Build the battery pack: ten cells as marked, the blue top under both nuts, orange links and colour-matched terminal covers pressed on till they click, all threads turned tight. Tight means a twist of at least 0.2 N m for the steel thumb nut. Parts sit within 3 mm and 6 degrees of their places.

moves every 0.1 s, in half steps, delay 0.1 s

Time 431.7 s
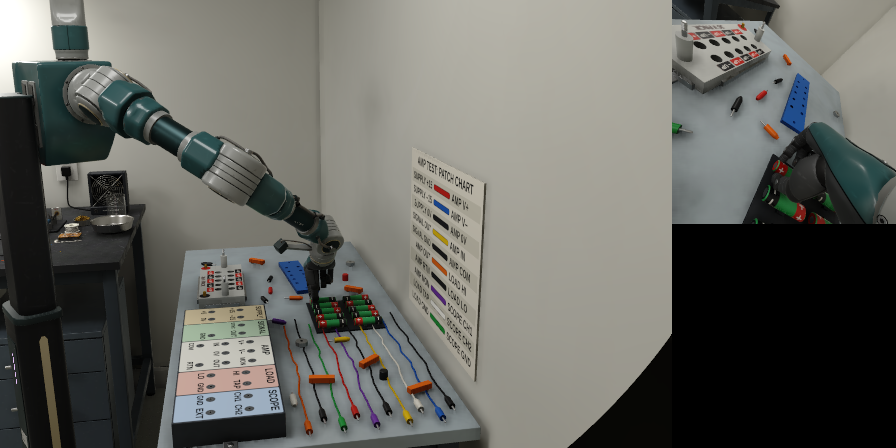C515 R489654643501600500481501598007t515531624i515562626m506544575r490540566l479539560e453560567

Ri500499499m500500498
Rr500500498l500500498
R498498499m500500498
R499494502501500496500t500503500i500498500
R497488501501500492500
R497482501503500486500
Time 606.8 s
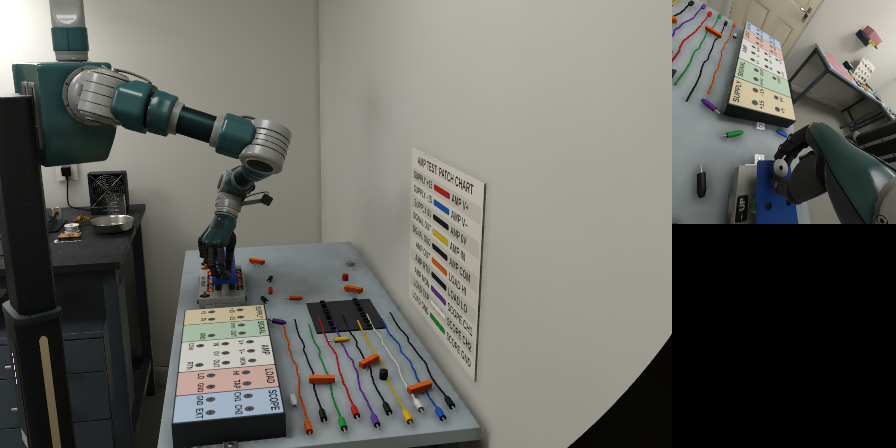C515 R433636646502600501460501409020t514527625i524562626m506563626r490540566l478540559e464553604

R497498501502610501500t502516496
R497498501502608501500r500500497e490494410
R497498501500608500500r500500497l501500498
R497498501500608500500t502516495i499492498m499491497l501501498
R497498501500610500500t502517494i498492497m499490496r500500497l500500498e477480405
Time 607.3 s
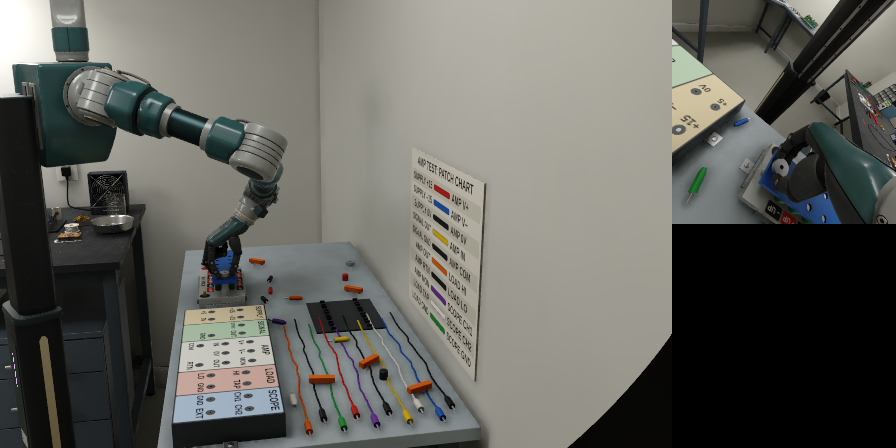C515 R434636646502600500401502483018t515530624i524562625m507563625r490540562l479540556e462552583

R498498499503608499500l500500498
R498498499503606499500t502519494i498490497m500490496r500501497l500500498
R497498501503604499500t502520493m500489495l500501498
R497498501500592500500r500501498l500501498
R497498501500576500500r500501498
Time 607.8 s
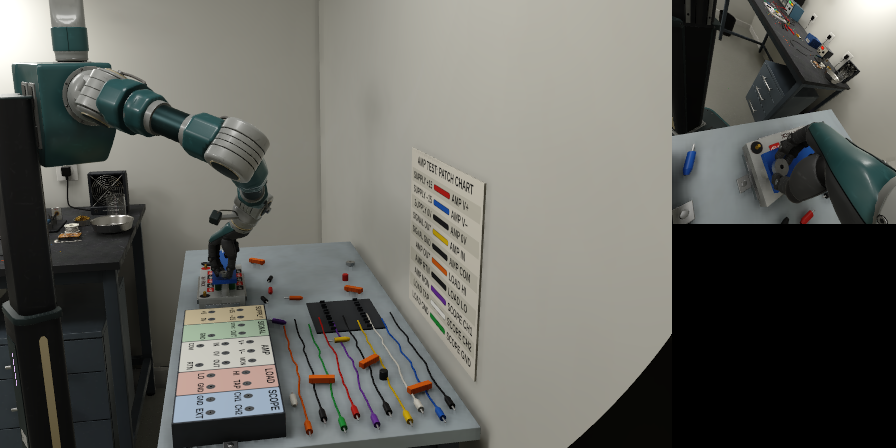C515 R434637646502600499431502572017t515531624i524562625m506563625r490541558l479540553e455547561

R497498501500566500500e474504462
R496498500501562498500
R496498500501562498500i498490496r499502499l500501499
R496498500500562500500
R496498500500568500500
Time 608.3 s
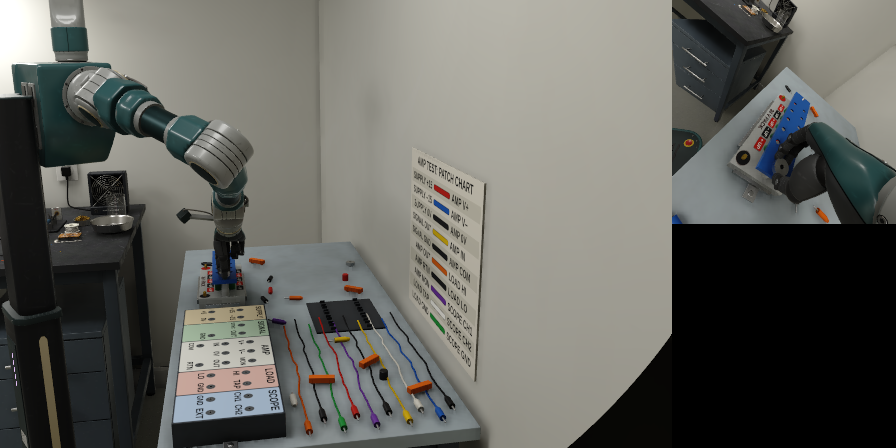C515 R434637646501600499486501599017t515531624i524562625m506563625r490542556l478541551e449549552

R496498500501576498500
R497498501501586498500
R497498501501596498500
R499498502501606498500
R499498502500610500500
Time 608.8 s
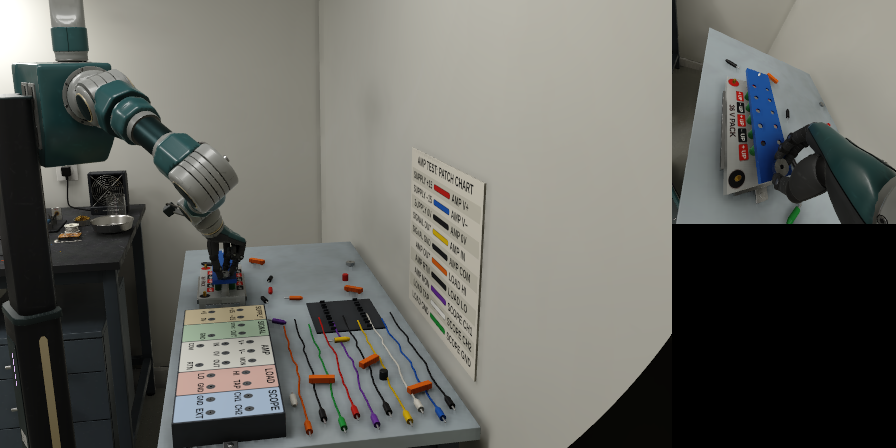C515 R433637646501600500554500584016t514531624i524562625m506563625r490543556l478542550e441561550

R499496502500608500500
R497496501498594499500
R497498501498574499500
R498498499498542499500
hold
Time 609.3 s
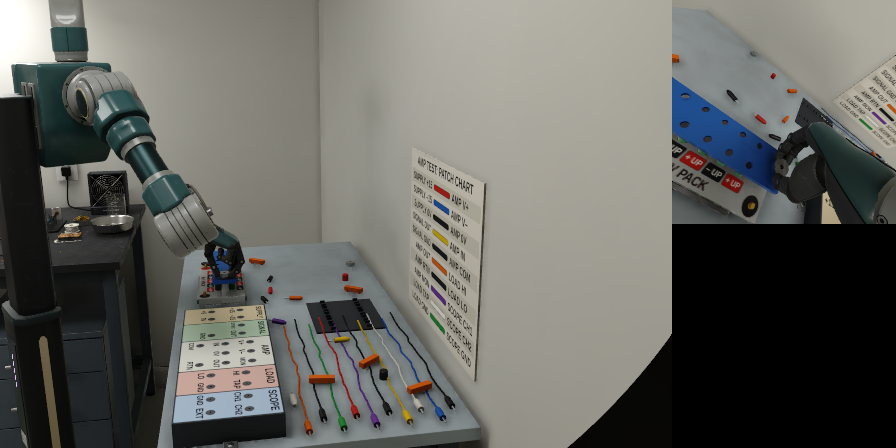C515 R433637646500600501599500513017t514531624i524561625m506563625r490543556l478542550e429586562

R498496499498502499500t504519494
hold
hold
R497498501500498500500t502515496i498492498m500492497
R497498501500494500500t500505499i499497499m500497499
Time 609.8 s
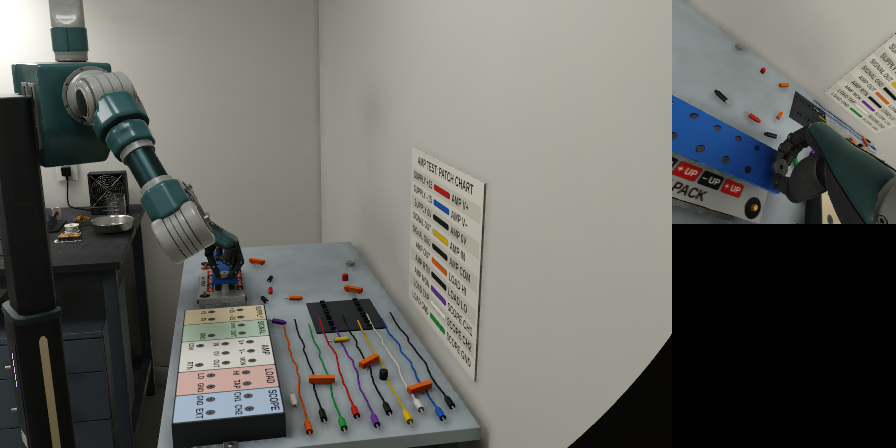C515 R433637646500600500600500506017t515530624i525562625m506562625r490543556l478542550e428588564

R497498501500484500500t499500500i500501500m500501500
R496498500498472499500t500499500i500502500m500502500
R497498501500442500500t500499500i500502500m500502500e539438462
R497498501500414500500t500498500i500502500m500502500
R498500499500398500500t500496500i500505500m500504500r500499501l500499501
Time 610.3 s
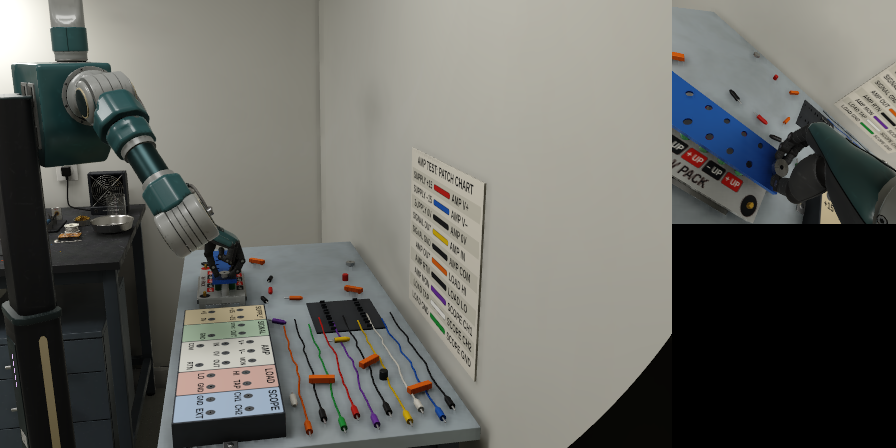C515 R433637646500600500596500529021t515528625i524564625m506565625r490543556l478542550e432582559

R496500499500392500500t499497499r500499502l501497503
R496500499499392502500r500498506l500499504
R496498499501396503500i499501500r500499504l501498504
R497498501501410503500t500501500r501497504l501499505
R497498501502424501500t500501500r501498503
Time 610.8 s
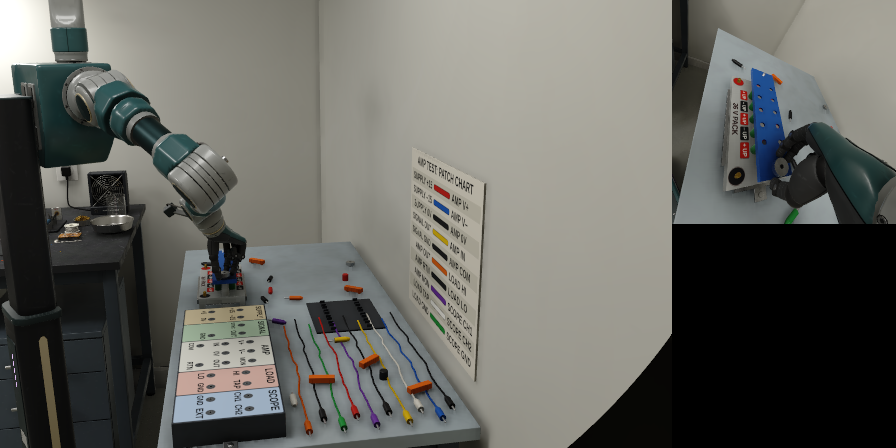C515 R433637646501600498533502594030t515524624i524568625m506569625r490541560l478540554e443557549

R497498501502434501500r500499503l500501503
R500498500502438501500l500500502e530464523
R500498500500438500500r500500502
R499500502500438500500r500501502
R496500500499436502500
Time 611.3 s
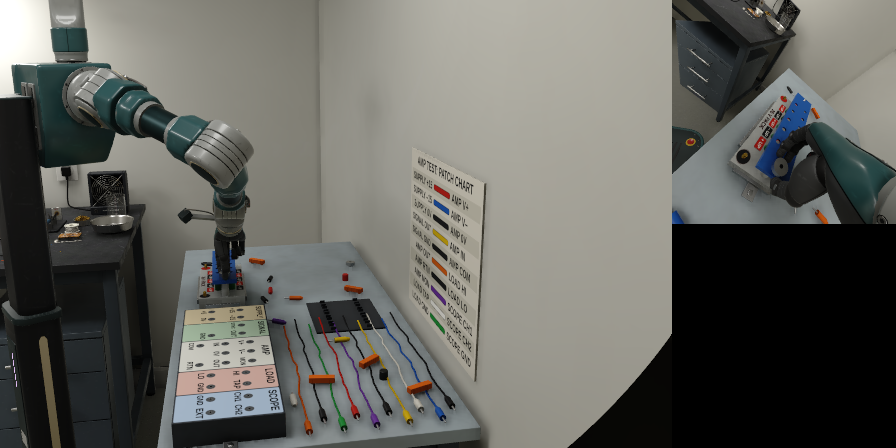C515 R434636646502600499472501596029t515525624i524569625m506569625r490539564l478539559e450548554

R495498502499428502500
R495498502502418501500
R495498502502406501500
R495498502500396500500e529520574
R495498502499392502500
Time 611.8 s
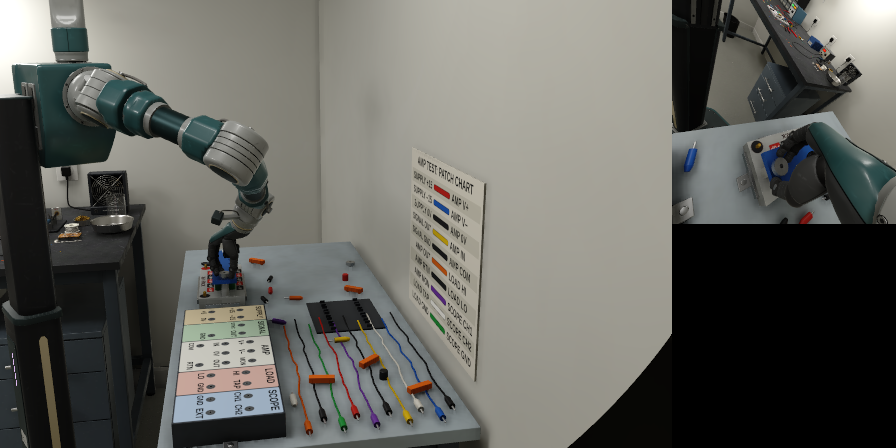C515 R434637646502600500417501556029t515525624i523569625m506569625r490540566l478539559e456550564

R497500501498390499500
R496500500498390499500e522514592
R496500500498390499500
R496500499500390500500
R496500499501390498500e508502583
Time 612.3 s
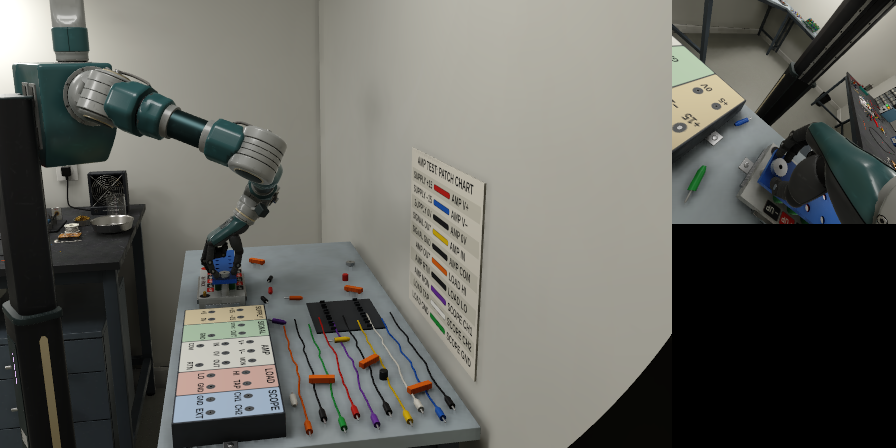C515 R433636647501600501407501462029t515525624i523569625m506569625r490540566l478539559e463554587

R496500499501392498500e508488583
R497500501499392497500
R496500499499402497500
R496500499501420498500e499490545
R498500499500450500500
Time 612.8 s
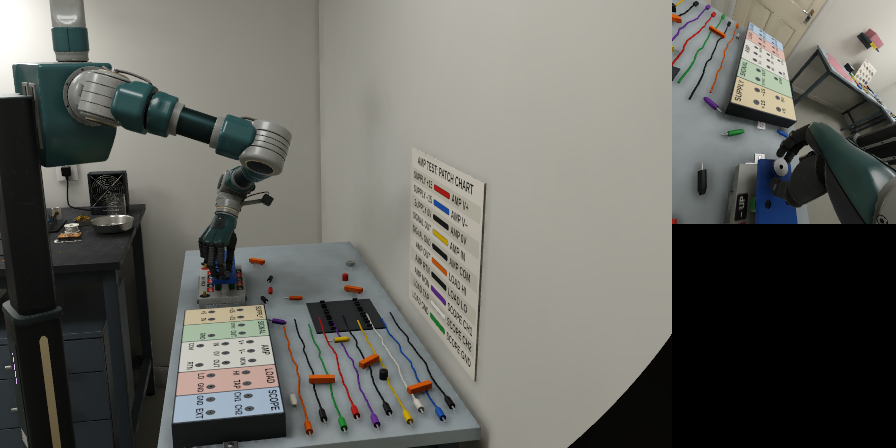C515 R433636647501600501478501402029t515525624i523569625m506569625r490540566l478539559e464553607

R497500501
R497500501498496499500
hold
Rm500499500
R496498500501502498500t500504500i500496500m500495500
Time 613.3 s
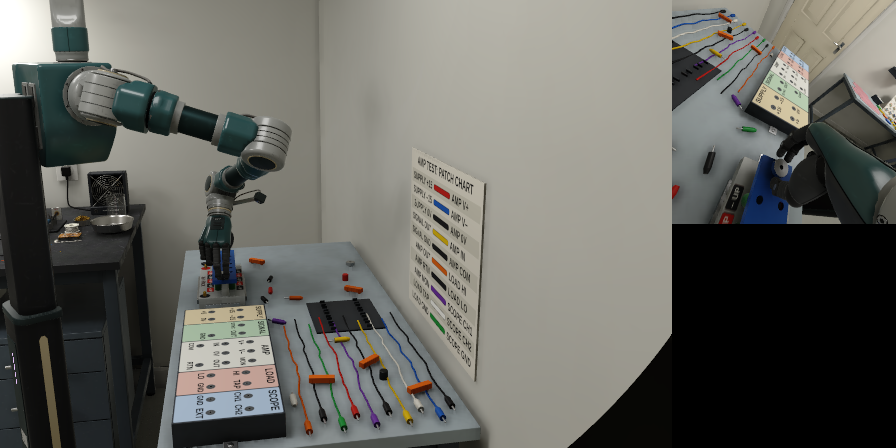C515 R433636647501600500501500400029t515525624i523569625m506569625r490540566l478539559e464552611

R496498500501504498500
R496500499501514498500i500496500m500495500
R498500499500524500500t500503500i500495500m500495500
R498500499500550500500t500498500i500495500m500495500
R497500501500578500500t501500500i500499500m500499500
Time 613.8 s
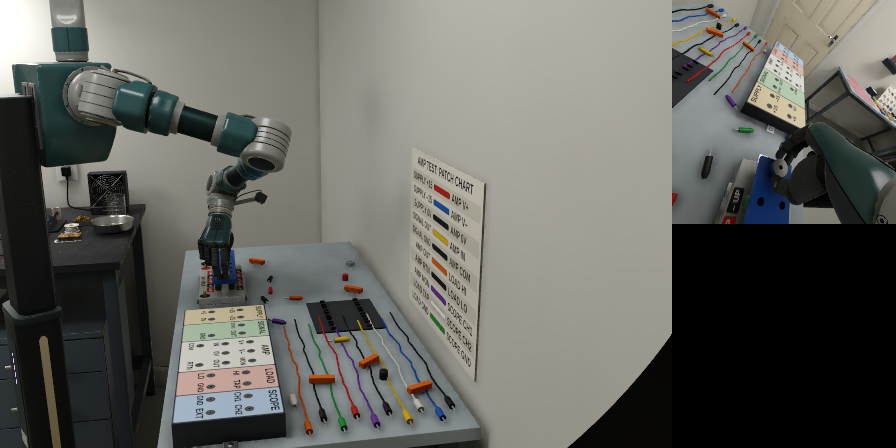C515 R433636646501600501491501400021t515528624i524564625m506563625r490540566l478539559e464552609

R497500501500598500500t501509498i499497499m500497498r500500499l500501499
R499500502501606498500t502519495i499494497m500493496r500500497l501500497
R499500502501610498500t502521494i499492497m500490495l501501497e497496421
R497498501500610500500t503518494r500500497
R497498501502610501500t503519494r500500497l501501498
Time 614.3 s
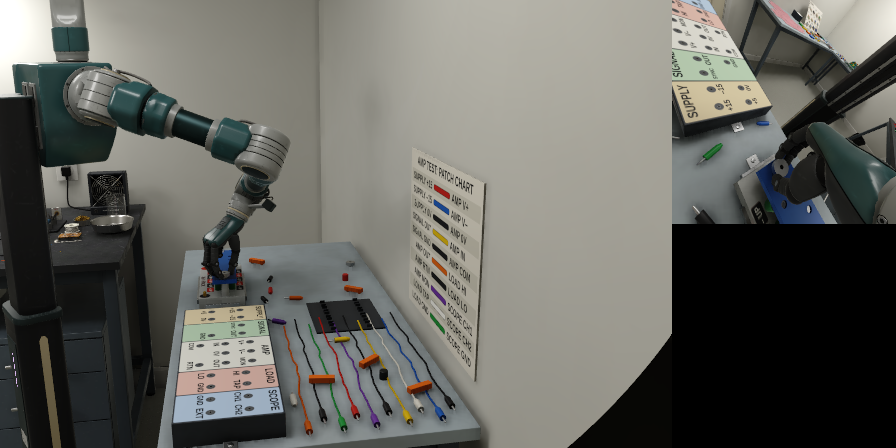C515 R433637647502600499419502441018t514530624i524562625m507563625r490540563l479539557e464554594

R498498499503608499500m499489495r500500497l500500498
R498498499501608498500i498492497r500500497l500500498e481480406
R498498499500610500500r500500497l500500498
R498498499502610501500
R498498499503608499500r500501498l500501498
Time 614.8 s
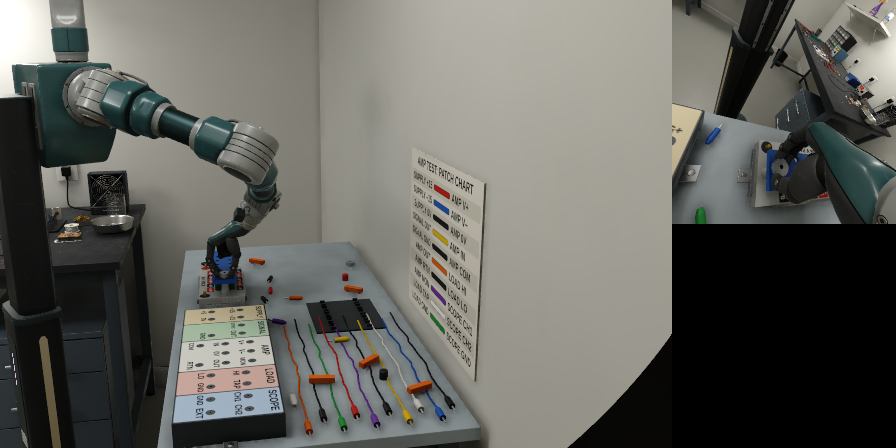C515 R434637646501600498407502536017t515530624i524562625m506563625r490540559l479540554e459551570

R498498499501596498500
R496498500501580498500
R496498500501568498500t502517494m499488495r499501499l500501499
R496498500501562498500e472510463
R496498500501562498500t501515495i499492498m499489496r500501499
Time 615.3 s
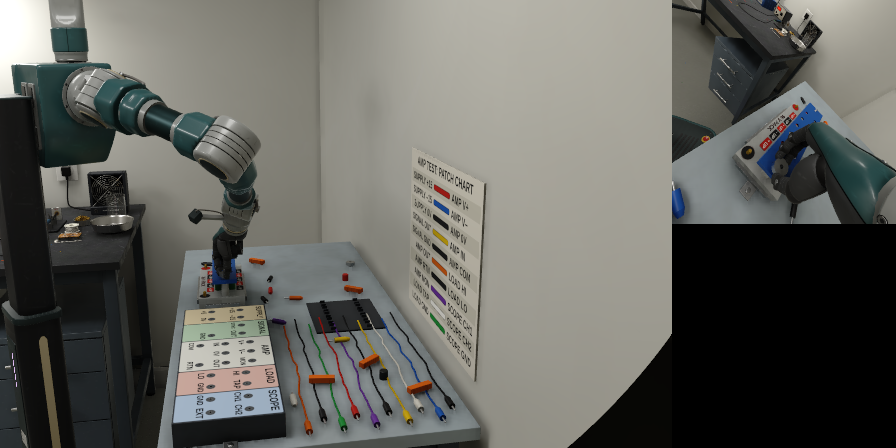C515 R434637646500600498462502593017t516531624i524563625m506563625r490541557l478541552e452547556

R494498500501564498500t500512497i499494499m500492497r500501499
R496498500500568500500t500513496i499493498m500491496r500502499
R496500500500574500500t501516495i499492497m500489495
R496500500501582498500t502518494i499491497
R497498501501592498500
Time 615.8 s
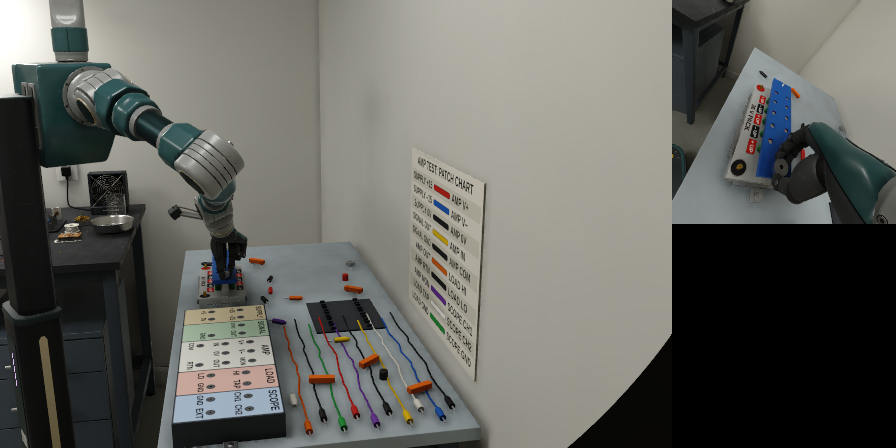C515 R434637646500600499521501598018t515530624i524562625m506563625r490543556l478542551e445554549

R497498501500602500500i498492498
R497498501498608499500
R497498501498610499500t502516495i498493498
R497498501499598497500t502519493i499492497
R496498500499578497500e460576553
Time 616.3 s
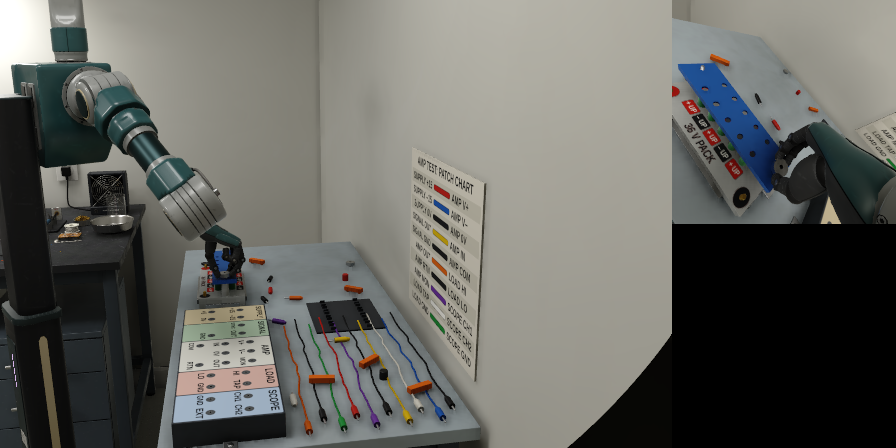C515 R433637646499600500590500543018t515530624i524562625m506563625r490543556l478542551e434577556

R496498500498548499500t501519494
Rt501513496i499495498m500491496
Rt501512497i499496499m500492497
hold
hold
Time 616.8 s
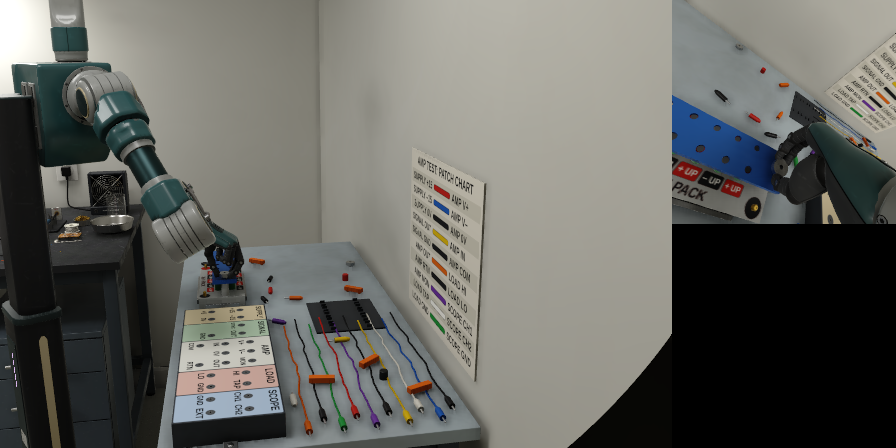C515 R433637646500600500600500506018t515530624i524562625m507563625r490543556l478542551e428588563

hold
R497498501500498500500t501508498i499497499m499495498
R497498501500494500500t500501500i500499500m500499500
R496498499500484500500t500499500i500501500m500501500
R496498499500470500500t500499500i500502500m500502500
R497500501500442500500t500498500i500502500m500502500
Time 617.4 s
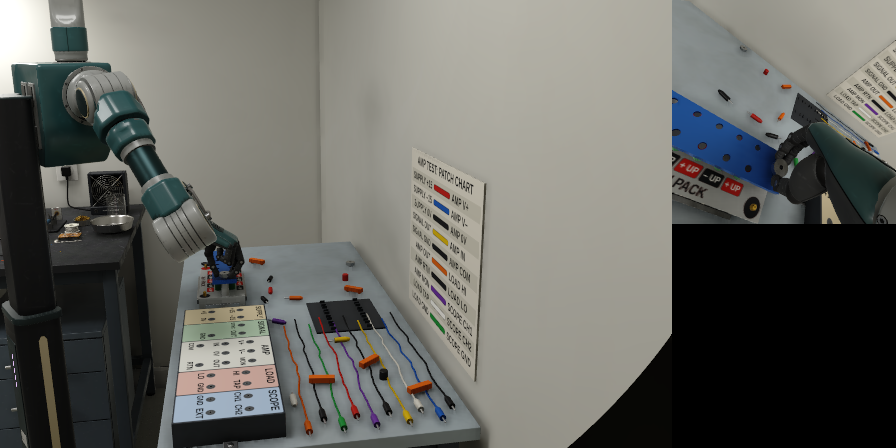C515 R433637646500600500599500512020t515528624i524563625m507564626r490543556l478542551e429586562

R497500501500416500500t500498500i500502500m500503500
R498500499502398501500t500496500i500503500m500503500
R498498499502392501500t500498500i500503500m500503500r500499502l500499501
R496498499502396501500r500498506l500499503
R496500500500400500500r500499504l500499503
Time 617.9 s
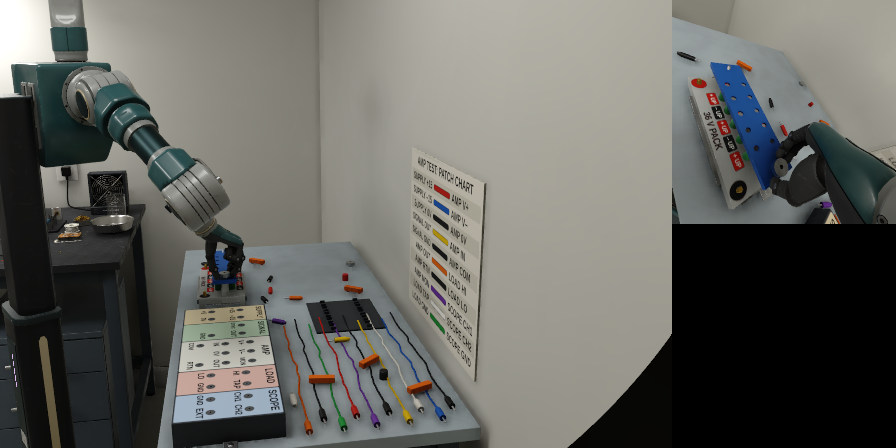C515 R433637646500600499565500576028t515525624i524567625m506568626r490543556l478542551e439565550

R497498501500410500500i500501500r500497504l501498506
R499498502502424501500r500498504
R499498502501432503500
R500498500501436503500l500500502e532464523
R500498500502438501500r500500502
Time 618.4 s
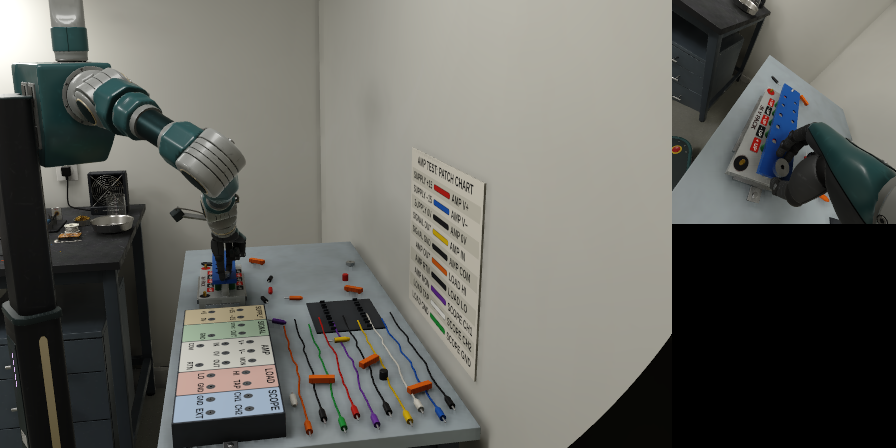C515 R433637646501600499494502600029t515525624i524569625m506569626r490539564l479539558e447551551

R500500500500440500500
R497500501500438500500r500501501
R495498502500426500500r500501501
R495498502500414500500e526510549
R494498504500404500500
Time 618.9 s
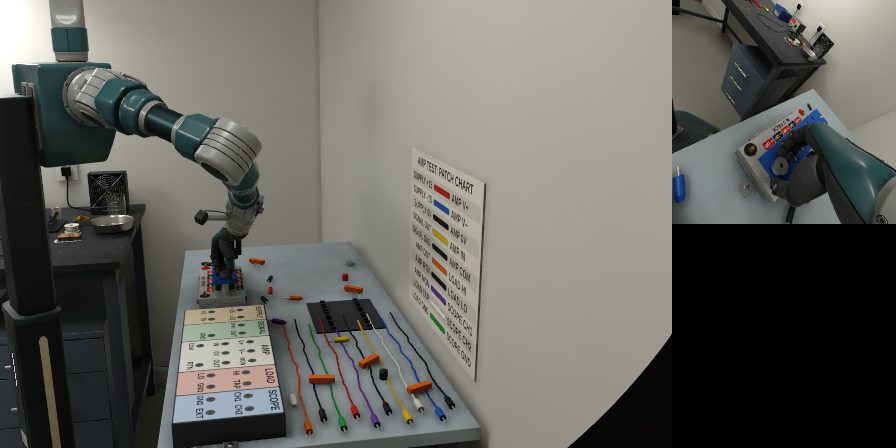C515 R434637646501600499440502580029t515525624i524569625m506569626r490540566l478539559e453548558

R497498503500398500500
R495498502499392502500
R496500500500390500500e525520589
R496500500500390500500
R498500499498390499500
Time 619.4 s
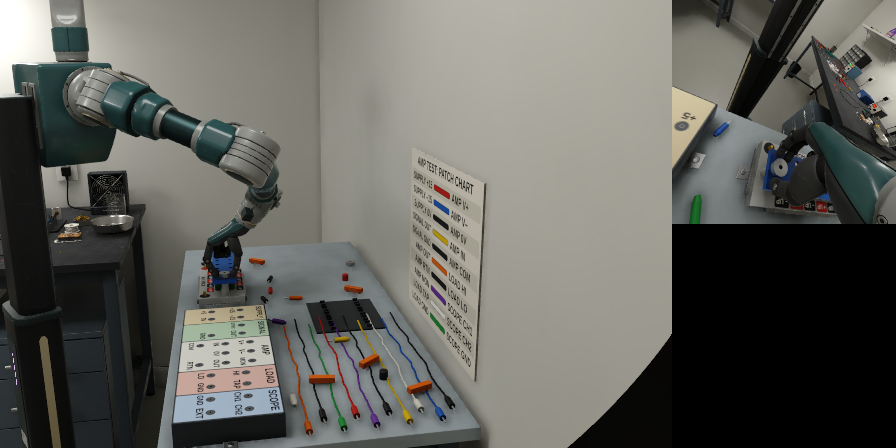C515 R433637647501600500400501500029t515525624i524569625m506569626r490540566l478539559e461554578

R496500499498390499500e512506589
R496500500499390497500
R497500501501390498500e508488583
R496500500501392498500
R496498499499404497500
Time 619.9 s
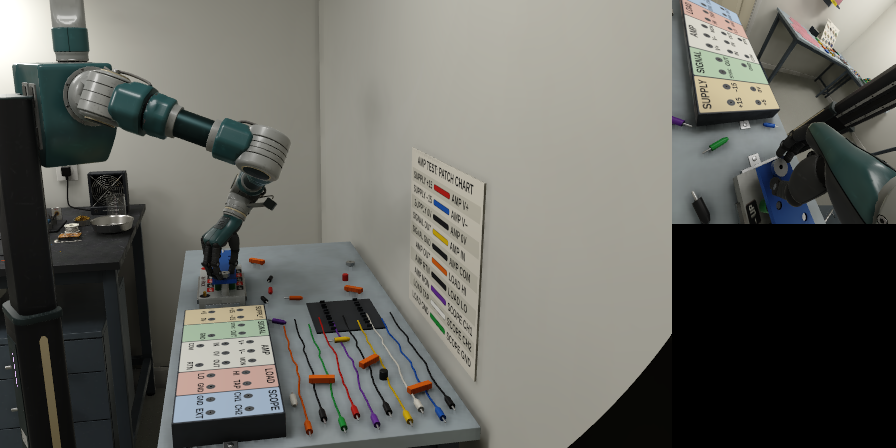C515 R433636647501600501445501416029t515525624i524569625m506569626r490540566l478539559e464554600

R496500499498420499500
R498500499500450500500
R497500501500480500500e501492513
hold
hold
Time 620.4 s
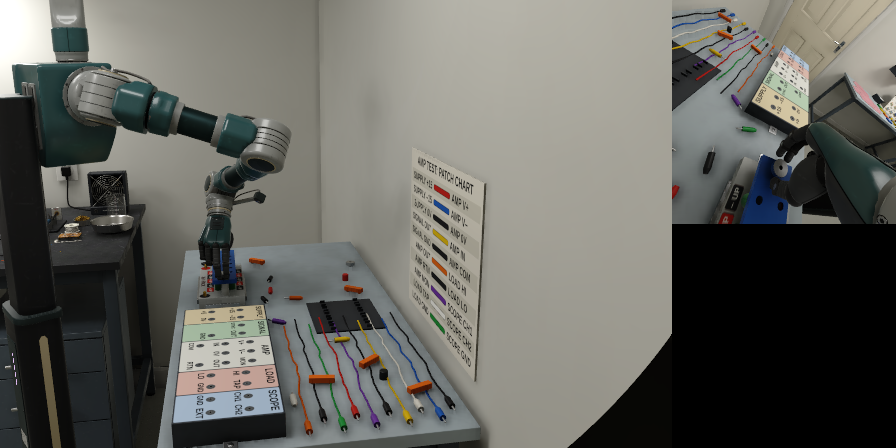C515 R433636646501600501501501400029t515525624i524569625m506569626r490540566l478539559e464553610

R497500501501502498500t500501500i499499500m500498500
R497500501501506498500t500505500i499495500m500494500
R497500501500516500500
R497500501500530500500t500505500i500495500m500494500
R497500501500558500500t500504500i500495500m500499499
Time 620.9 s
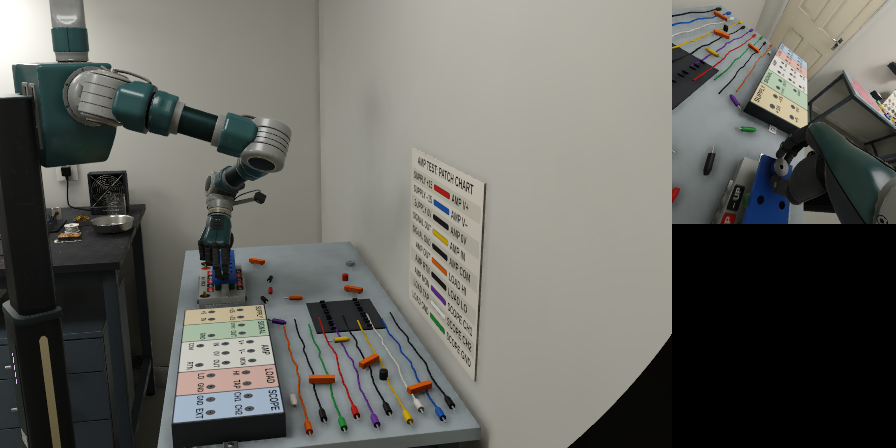C515 R433637647502600501496501400022t515528624i523565625m507565626r490540566l478539559e464553610

R497500501500586500500t500503499i500499499m500496498
R497498501500604500500t502510497i499495498m499493497r500500498l501500499
R498498499500608500500t503518494i498491497m499490496r500500497l501500497e499500426
R498498499500610500500t504520493i498490497m499490496
R498498499500610500500t504520493i499489497m500490496r500500497l501500497
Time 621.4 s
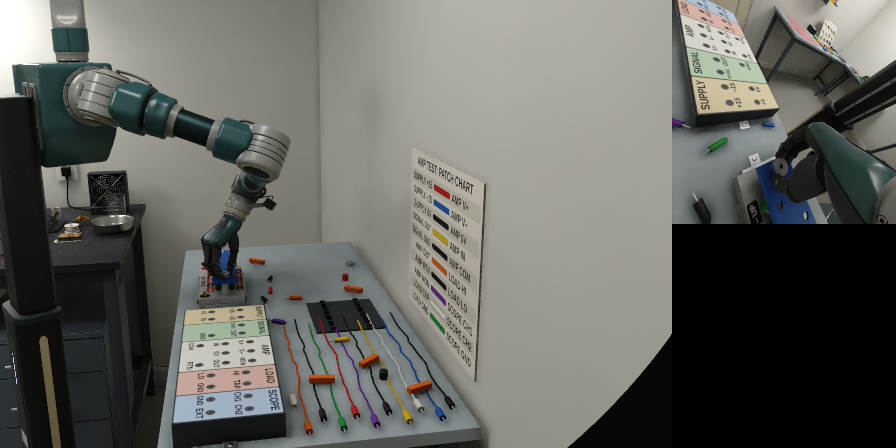C515 R433637647502600500428501430017t514530624i524564625m506562625r490540564l479539558e464554597

R498498499500610500500r500500497e487490409
R498498499502610501500r500500497l500500498
R496498499503610499500r500500497l500500498
R496498499501608498500
R496498499501608498500r500501497l500501498e472472418
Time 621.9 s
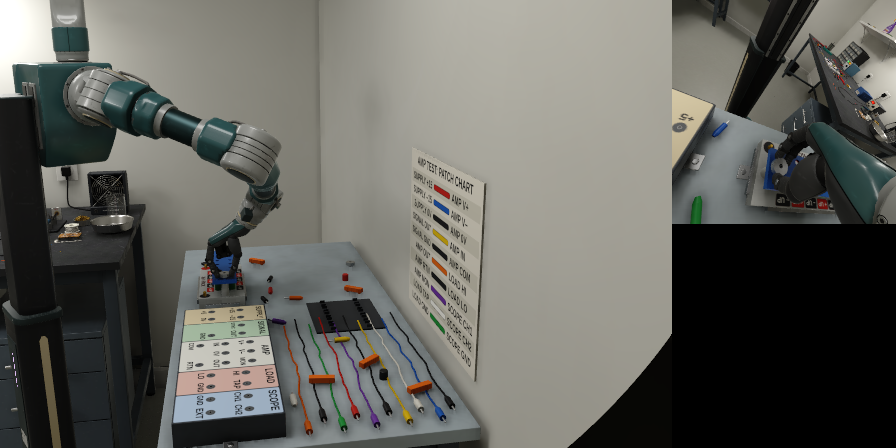C515 R434637647501600499403501523016t514531624i525563625m506562625r490540560l479539554e459552573

R496498499500606500500
R496498499503594499500
R494498498503578499500i497489496r499501499l500501499
R494498500501568498500e473504459
R494498500500562500500
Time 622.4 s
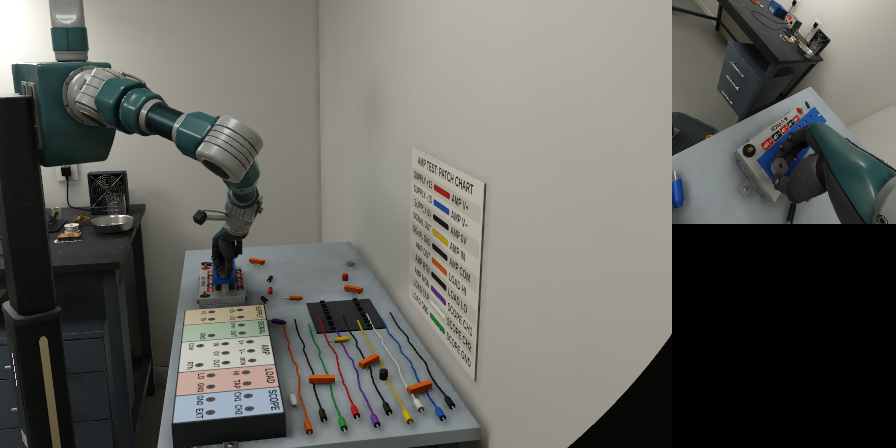C515 R434637646501600499455501589016t515531624i524563625m506562625r490541557l479540552e453547557

R492498499500562500500t504519494m499492497r500501499l500501499e463526462
R494498500500564500500e462532466
R494498500501570498500t504520493r500501499
R495498502501576498500
R495498502501584498500
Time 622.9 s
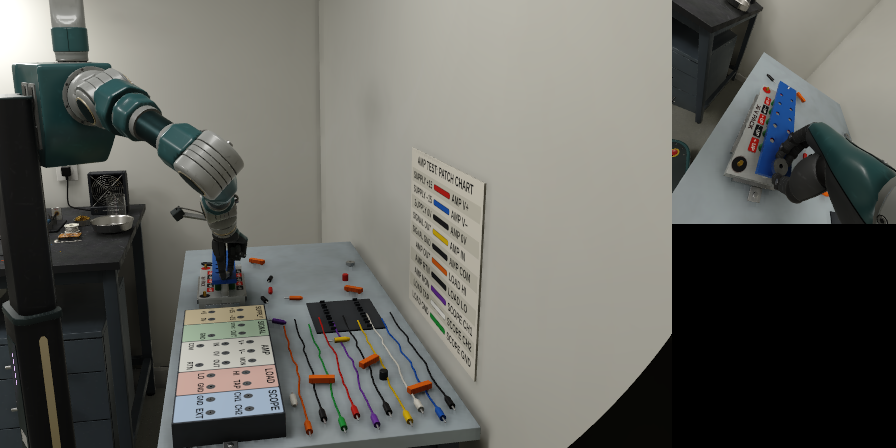C515 R434637646500600499512501599017t515531624i523564625m506562625r490542556l478542551e444554549

R494498504501594498500r500501500
R496498505501604498500
R496496505500610500500e452608541
R497496503498608499500
R497498503498592499500
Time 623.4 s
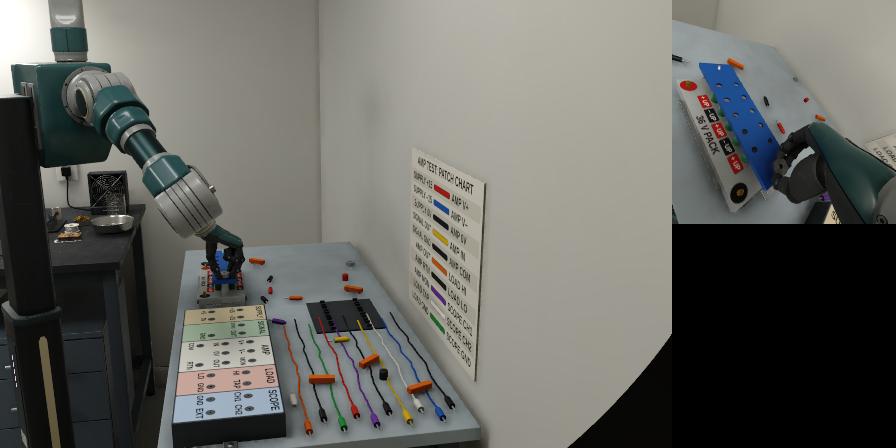C515 R433637646499600501583500555017t515531624i523563625m506561625r490543556l478542551e433574552

R497496503498570499500
R497496503498540499500
hold
hold
Rt502513496i499492498m501496499
